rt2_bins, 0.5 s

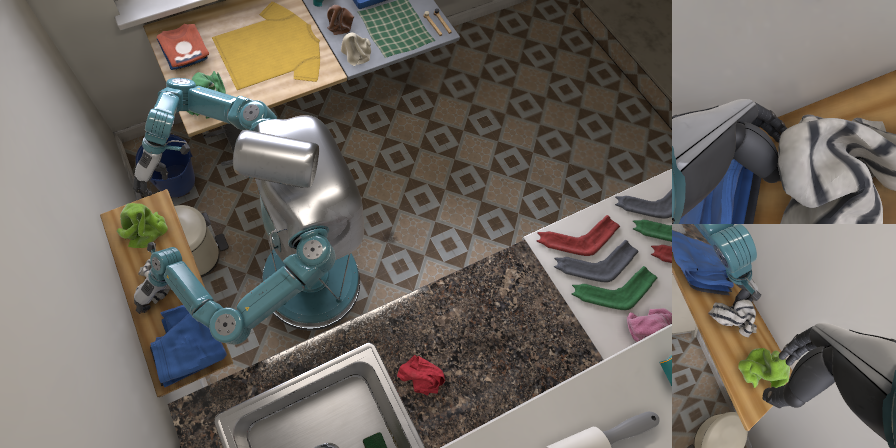R 424 -191 1132, 0 0 -100, 88 47 0, 52, tips 15 14 124, 21 80 126, 4 80 125. L 563 87 948, 2 -8 -100, -90 -44 2, 47, tips 15 -16 124, 21 -78 125, 4 -78 125. Base. Camera 235 693 2539, -18 -36 -92, -92 39 3

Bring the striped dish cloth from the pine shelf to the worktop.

0 128 128 128 128 128 128 118 128 128 128 128 128 128 128 128 128 128 127 124 128 128 128 130 128 128 128 128 128 128 128 128 128 128 128 128
